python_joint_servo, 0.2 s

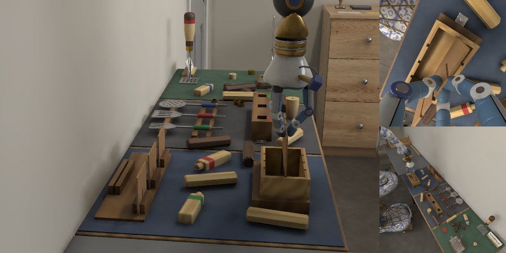R joints -11 18 -7 129 3 33 1, 406 21 142, 1 -1 -100, 100 1 1, 0, tips 0 -9 146, 6 4 146, -5 4 146. Torso joints 576. Base. Camera 455 1135 512, 12 -94 -32, -99 -12 0
arm.servo_j([-0.187, 0.308, -0.131, 2.253, 0.049, 0.573, 0.011])
arm.gripper.move(0.000)
arm.move_thumb(0.000, -0.009, 0.146)
arm.move_index(0.006, 0.004, 0.146)
arm.move_middle(-0.005, 0.004, 0.146)
torso.move(0.576)
base.move(0.000, 0.000, 0.000)

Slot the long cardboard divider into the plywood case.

arm.servo_j([-0.186, 0.313, -0.130, 2.255, 0.050, 0.567, 0.011])
arm.gripper.move(0.011)
arm.move_thumb(0.000, 0.008, 0.137)
arm.move_index(-0.014, -0.008, 0.131)
arm.move_middle(0.015, -0.009, 0.131)
